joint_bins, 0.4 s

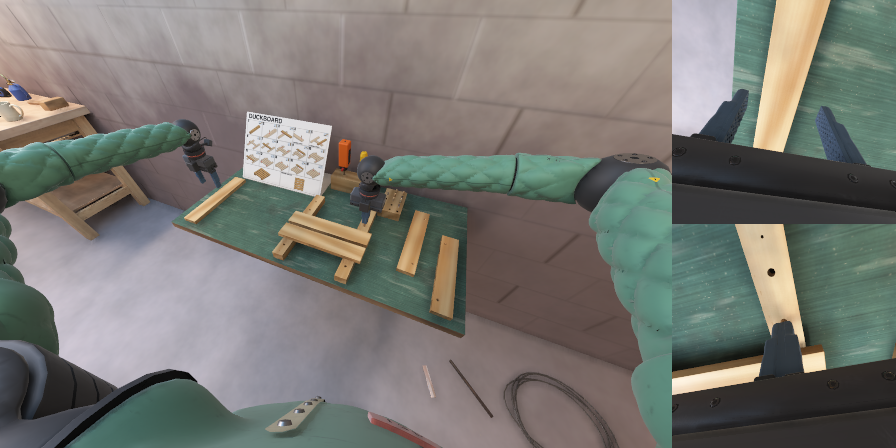R joints 86 26 -102 101 -97 77 -91, 737 21 63, 1 0 -100, -22 -98 0, 0. L joints 84 68 -94 79 89 -79 -1, 807 674 93, 1 0 -100, -21 -98 0, 74. Torso joints 681. Base. Head 11 45. Camera 143 20 641, 68 13 -72, 18 -98 0

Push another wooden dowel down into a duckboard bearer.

123 127 126 125 124 124 127 0 128 127 128 126 128 128 127 170 128 128 128 128 128 128
